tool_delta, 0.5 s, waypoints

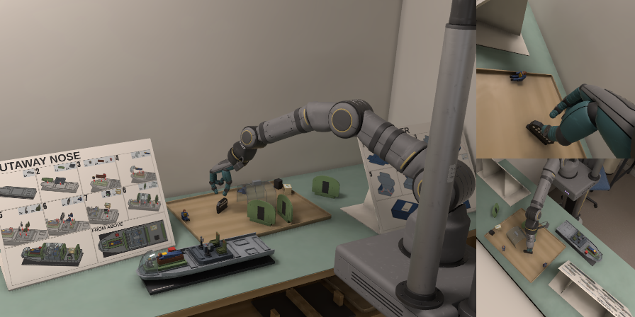R -41 634 1442, 1 100 2, -87 0 48, 8, tips 13 25 104, 13 54 105, 5 37 62. Base. Camera 710, 1 34 94, 100 -2 0

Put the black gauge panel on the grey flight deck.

R480508511500503496501t500500500i500500500m500501500 B500500500
